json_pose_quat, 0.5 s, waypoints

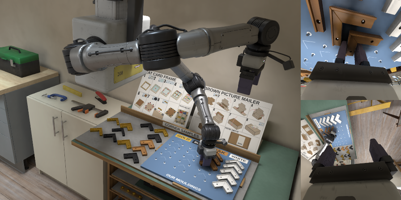R 584 -36 589, 0 0 -100, 0 -100 0, 94. L 421 222 42, 0 0 -100, 71 -71 0, 25. Base. Camera 732 -906 902, -46 78 -43, 84 53 7
{"right": {"position": [0.584, -0.036, 0.589], "rotation": [0.000, 1.000, 0.000, 0.000], "gripper": 0.094}, "left": {"position": [0.421, 0.222, 0.042], "rotation": [0.001, -0.924, -0.382, 0.001], "gripper": 0.025}, "base": [0.000, 0.000, 0.000]}

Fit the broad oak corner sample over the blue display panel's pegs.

{"right": {"position": [0.584, -0.035, 0.589]}, "left": {"position": [0.383, 0.212, 0.084], "rotation": [0.001, -0.924, -0.382, 0.000], "gripper": 0.036}}
